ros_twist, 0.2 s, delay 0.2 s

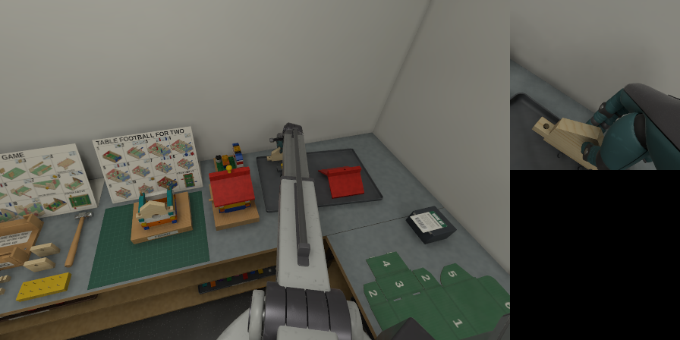R 706 -533 84, 0 0 -100, 88 -48 0, 13, tips 15 34 121, 23 62 122, 7 62 123, -8 28 66, -17 31 57. Base. Head -36 46. Camera 19 122 912, 56 -40 -72, -58 -81 0

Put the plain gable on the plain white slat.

twist: {linear: {x: -0.085, y: 0.156, z: 0.141}, angular: {x: -0.01, y: -0.01, z: 0.04}}
gripper: {position: 0.000}
thumb: {thumb_x: 0.000, thumb_y: 0.000, thumb_z: 0.000}
index: {index_x: 0.003, index_y: 0.006, index_z: 0.003}
middle: {middle_x: 0.000, middle_y: 0.000, middle_z: 0.000}
ring: {ring_x: 0.000, ring_y: 0.005, ring_z: -0.005}
little: {little_x: 0.000, little_y: 0.000, little_z: 0.000}
cmd_vel: {linear: {x: 0.000, y: 0.000}, angular: {z: 0.00}}
head: {pan: 0.00, tilt: 0.00}
